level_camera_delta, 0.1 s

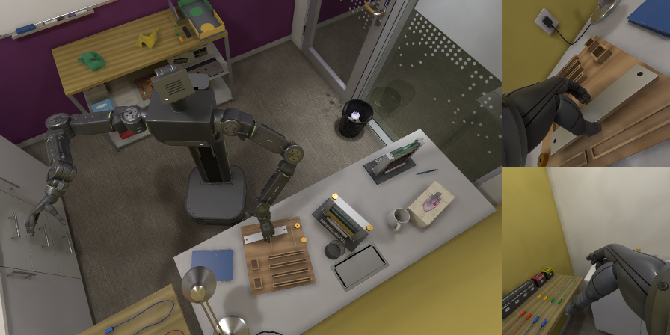R -736 995 250, 25 53 -81, -86 -26 -43, 81, tips 13 -10 103, 18 89 104, 3 90 105, -11 90 102, -24 88 86. L 43 1504 338, 6 100 -2, -24 3 97, 47, tips 13 -10 105, 20 -69 105, 5 -69 105, -8 -34 55, -18 -33 50. Base. Camera 2291, -2 90 43, 100 2 0

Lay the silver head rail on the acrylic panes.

R500500500 L500508501500500500499t500500500i500500500r500500500l500500500 B500500500
